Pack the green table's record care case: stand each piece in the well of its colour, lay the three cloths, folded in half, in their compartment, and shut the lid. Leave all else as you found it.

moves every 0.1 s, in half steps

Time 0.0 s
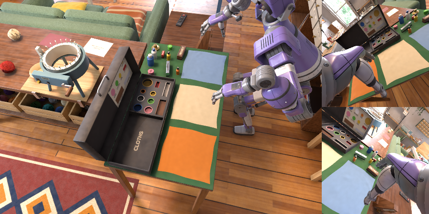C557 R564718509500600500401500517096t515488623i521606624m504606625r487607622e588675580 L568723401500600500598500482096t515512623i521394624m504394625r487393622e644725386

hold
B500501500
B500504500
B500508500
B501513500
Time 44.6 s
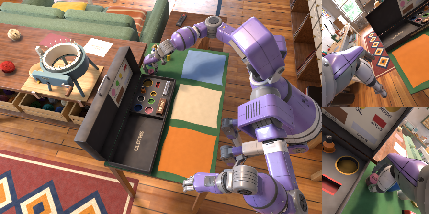C557 R474767488500600500403500523034t515520625i524569626m506569626r490540566e564714518 L530723305500600500598500482096t515512623i521394624m504394625r487393622e606725289

Rt500501499i500497499m500499499
Rt501507499i499496499m500497499r500500499
Rt501513497i499495498m500495497r500500497
Rt501517497i499493498m500494498
Rt501515497m500494498r500500497
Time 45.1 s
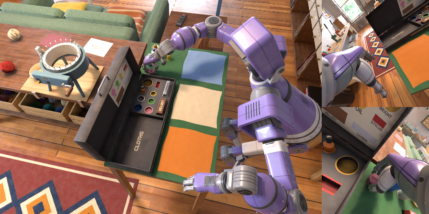C557 R474767488500600500403500523032t515521624i524567625m506568625r490540564e564714518 L530723305500600500598500482096t515512623i521394624m504394625r487393622e606725289

Rt501515497i499492498m500493498r500500497
hold
Rr500500497
hold
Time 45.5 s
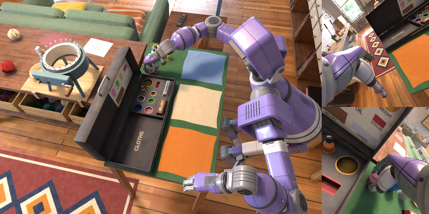C557 R474767488500600500403500523031t515522624i524567625m506568625r490540560e564714518 L530723305500600500598500482096t515512623i521394624m504394625r487393622e606725289

R500494500r500501497
R500484500
R500470500
R500456500r500501498e498474499
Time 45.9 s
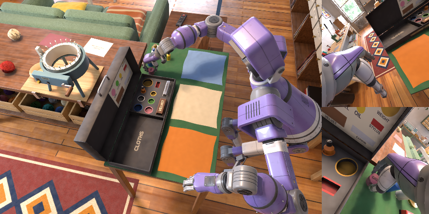C557 R474763488500600500403500523031t515522624i524567625m506568625r490541558e564712518 L530723305500600500598500482096t515512623i521394624m504394625r487393622e606725289

R501440498
R500428496
R500432476r499501499
R498452445
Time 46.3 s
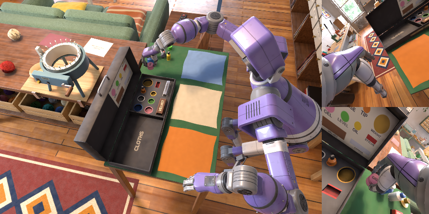C557 R473749485500600500403500523031t515522624i524567625m506568625r490542556e564706518 L530723305500600500598500482096t515512623i521394624m504394625r487393622e606725289

R498474420
R497488407
R498496405
R498500405
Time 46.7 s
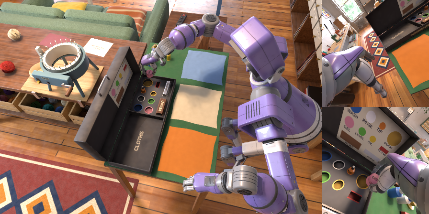C557 R473747466500600500403500523031t515522624i524567625m506568625r489543556e557704510 L530723305500600500598500482096t515512623i521394624m504394625r487393622e606725289

R498500405
R499500403
R498500405
R498500405
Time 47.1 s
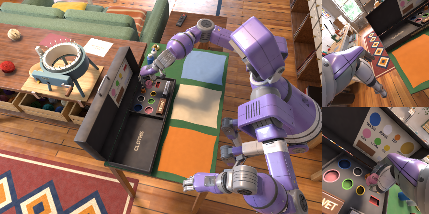C557 R473747446500600500403500523031t515522624i524567625m506568625r489543556e549703498 L530723305500600500598500482096t515512623i521394624m504394625r487393622e606725289

R499500403
R498500405
R498502410
R499506417
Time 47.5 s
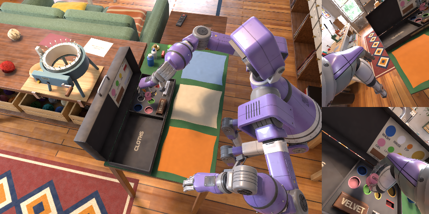C557 R472747426500600500403500523031t515522624i524567625m506568625r489543556e543702484 L530723305500600500598500482096t515512623i521394624m504394625r487393622e606725289

R499518432
R500536456
R499546478
R499546493
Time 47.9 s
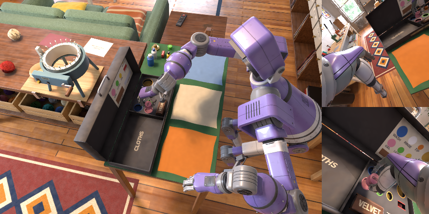C557 R472755418500600500403500523031t515522624i524567625m506568625r489543556e540705475 L530723305500600500598500482096t515512623i521394624m504394625r487393622e606725289

R500538500
R502528501
R500516500
R500508500
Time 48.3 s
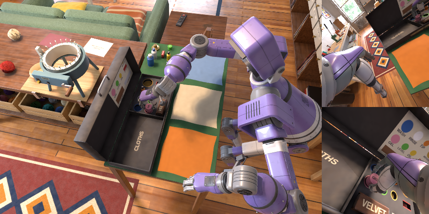C557 R472760418500600500403500522031t515522624i524567625m506568625r489543556e540708475 L530723305500600500598500482096t515512623i521394624m504394625r487393622e606725289

hold
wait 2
R499500502
R497502501
R497504501
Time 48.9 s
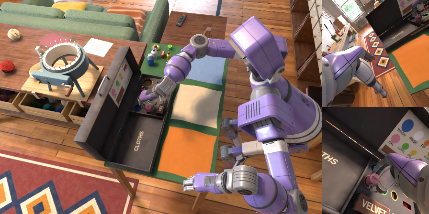C557 R472760418500600500403500523031t515522624i524567625m506568625r489543556e540709475 L530723305500600500598500482096t515512623i521394624m504394625r487393622e606725289

R500508500
R500508500t502515497
R500508500
R500510500
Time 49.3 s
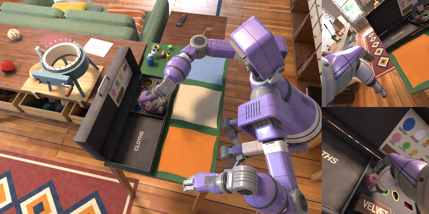C557 R472762418500600500403500522031t516522624i524567625m506568625r489543556e540709475 L530723305500600500598500482096t515512623i521394624m504394625r487393622e606725289

R500510500
R500498500
hold
hold
